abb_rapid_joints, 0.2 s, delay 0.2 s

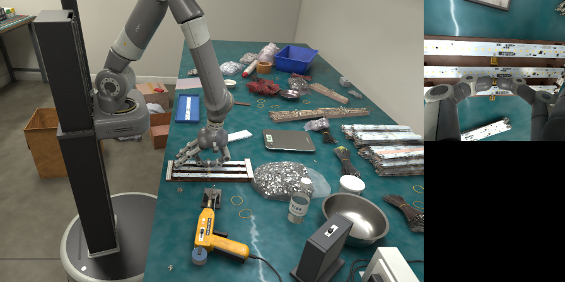R joints 23 25 -16 131 1 34 142, 354 -231 27, -8 3 -100, -95 29 9, 6, tips 0 -16 158, 30 121 160, 0 13 160, -30 121 160. Torso joints 672. Base. Camera 40 -1093 727, 30 79 -54, 95 -32 5
MoveAbsJ [22.6,25.4,-15.7,130.8,1.2,34.5,141.9], vmax, fine, tool0;
g_MoveTo 5.9;
Set_thumb [0.0,-15.8,157.8];
Set_index [30.3,121.0,159.6];
Set_middle [0.0,13.4,160.4];
Set_ring [-30.3,120.9,160.0];
Set_torso [672.3];
Set_base [0.0,0.0,0.0];

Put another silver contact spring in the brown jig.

MoveAbsJ [21.3,22.7,-17.0,130.9,-0.8,37.6,142.0], vmax, fine, tool0;
g_MoveTo 22.6;
Set_thumb [0.0,-25.6,159.0];
Set_index [30.3,123.5,158.1];
Set_middle [0.0,21.4,160.4];
Set_ring [-30.3,123.4,158.0];
Set_base [0.2,-0.1,0.0];
